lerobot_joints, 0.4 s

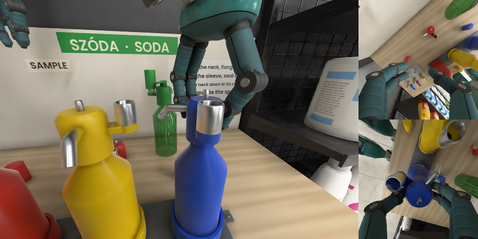R joints 99 45 -68 114 98 -93 58, 366 -38 246, -1 1 -100, 84 54 0, 41, tips 0 -29 144, 12 29 146, -12 30 146. L joints 129 72 -112 79 -59 88 -96, 517 335 360, -1 0 -100, -50 -87 0, 40, tips 0 29 145, 12 -28 146, -12 -28 146. Torso joints 472. Base. Camera 200 -1 301, 93 -1 -37, -1 -100 0
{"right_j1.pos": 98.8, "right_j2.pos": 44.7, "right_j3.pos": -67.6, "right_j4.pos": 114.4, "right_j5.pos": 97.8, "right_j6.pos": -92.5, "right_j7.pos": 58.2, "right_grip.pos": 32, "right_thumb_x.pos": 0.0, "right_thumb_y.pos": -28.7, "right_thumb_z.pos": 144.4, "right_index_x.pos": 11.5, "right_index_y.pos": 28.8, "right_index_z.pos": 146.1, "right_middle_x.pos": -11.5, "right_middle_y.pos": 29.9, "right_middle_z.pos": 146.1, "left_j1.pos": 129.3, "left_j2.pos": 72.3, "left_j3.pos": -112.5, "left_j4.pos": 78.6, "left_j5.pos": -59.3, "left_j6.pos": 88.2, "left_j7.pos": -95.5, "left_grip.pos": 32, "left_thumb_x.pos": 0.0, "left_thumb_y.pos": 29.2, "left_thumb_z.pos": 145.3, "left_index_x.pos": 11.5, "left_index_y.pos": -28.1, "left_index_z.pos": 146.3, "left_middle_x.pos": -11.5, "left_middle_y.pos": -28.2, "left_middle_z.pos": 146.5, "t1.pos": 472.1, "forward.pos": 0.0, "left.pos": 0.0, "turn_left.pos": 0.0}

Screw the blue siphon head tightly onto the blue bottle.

{"right_j1.pos": 100.6, "right_j2.pos": 45.4, "right_j3.pos": -70.5, "right_j4.pos": 114.9, "right_j5.pos": 98.2, "right_j6.pos": -90.1, "right_j7.pos": 107.7, "right_grip.pos": 21, "right_thumb_x.pos": 0.0, "right_thumb_y.pos": 0.2, "right_thumb_z.pos": 133.4, "right_index_x.pos": 11.5, "right_index_y.pos": 5.8, "right_index_z.pos": 139.1, "right_middle_x.pos": -11.5, "right_middle_y.pos": 4.9, "right_middle_z.pos": 138.2, "left_j1.pos": 129.4, "left_j2.pos": 72.3, "left_j3.pos": -112.5, "left_j4.pos": 78.5, "left_j5.pos": -59.3, "left_j6.pos": 88.3, "left_j7.pos": -95.6, "left_grip.pos": 32, "left_thumb_x.pos": 0.0, "left_thumb_y.pos": 29.0, "left_thumb_z.pos": 145.3, "left_index_x.pos": 11.5, "left_index_y.pos": -27.5, "left_index_z.pos": 146.2, "left_middle_x.pos": -11.5, "left_middle_y.pos": -27.6, "left_middle_z.pos": 146.4, "t1.pos": 471.9, "forward.pos": 0.1, "left.pos": -0.2, "turn_left.pos": 0.0}
